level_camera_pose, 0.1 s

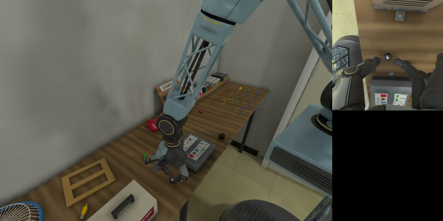R 16 581 426, 0 100 0, -76 0 65, 37, tips 0 -31 176, 30 125 157, 0 29 178, -30 123 158. Camera 1431, -1 53 85, 100 2 0
R504645357500600500424500565037t500500500i500500500m500500500r500500500

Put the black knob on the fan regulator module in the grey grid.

R504650357500600500424500565029t500503500i500498503m500496499
